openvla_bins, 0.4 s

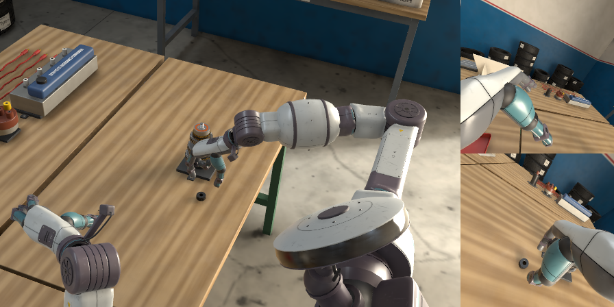R -79 74 1844, -9 78 62, -90 -33 29, 41, tips 22 16 153, 21 100 154, 9 54 93. L -352 123 1243, -1 -12 99, 97 26 4, 119, tips 21 13 152, 30 -130 154, 6 -130 154. Camera 1293, 7 -78 -62

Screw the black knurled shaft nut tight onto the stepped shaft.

128 130 130 129 128 126 87 128 128 128 128 128 128 128 128 128 128 128 128 128 128 128 255 128 128 128 128 128 128 128 128 128
